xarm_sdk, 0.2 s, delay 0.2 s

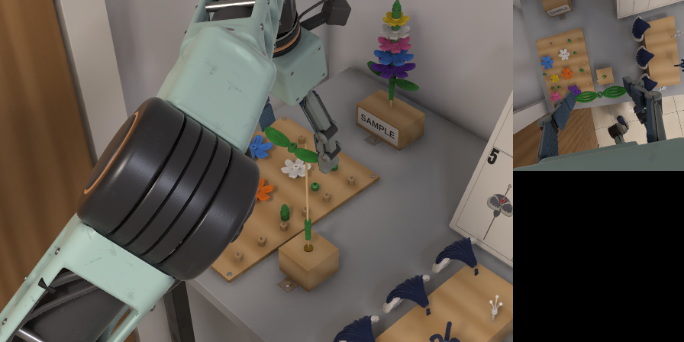R 576 -73 252, 27 0 -96, -30 -95 -8, 95. Base. Camera -152 -437 919, 65 38 -66, 46 -89 -6
arm.set_servo_cartesian([575.9, -73.0, 252.4, -175.0, -14.6, -19.0])
arm.set_gripper_position(582)
base.move(0.0, 0.0, 0.0)

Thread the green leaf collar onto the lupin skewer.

arm.set_servo_cartesian([599.7, -80.1, 252.6, -175.1, -14.9, -19.0])
arm.set_gripper_position(579)
